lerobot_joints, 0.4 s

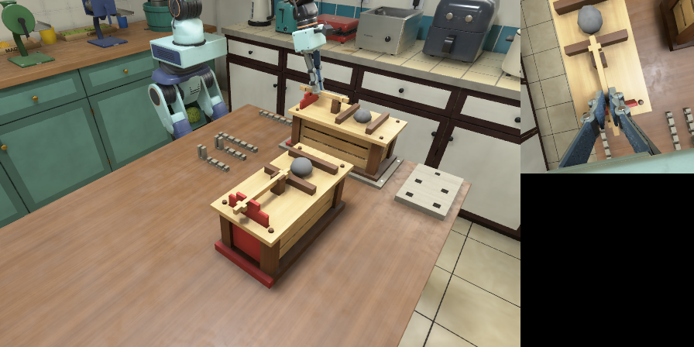R joints 4 45 -2 72 4 45 -8, 721 -49 216, 32 0 -95, 2 -100 0, 9. Torso joints 393. Base. Camera 1223 -959 625, -51 62 -60, 77 64 0
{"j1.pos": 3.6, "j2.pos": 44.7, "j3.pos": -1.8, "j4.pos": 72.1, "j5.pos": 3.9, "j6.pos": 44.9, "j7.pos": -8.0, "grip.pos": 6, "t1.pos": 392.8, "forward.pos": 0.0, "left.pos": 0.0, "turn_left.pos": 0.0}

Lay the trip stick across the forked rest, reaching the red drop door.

{"j1.pos": 3.6, "j2.pos": 45.7, "j3.pos": -1.7, "j4.pos": 72.9, "j5.pos": 4.0, "j6.pos": 43.2, "j7.pos": -8.1, "grip.pos": 0, "t1.pos": 392.8, "forward.pos": 0.0, "left.pos": 0.2, "turn_left.pos": 0.0}
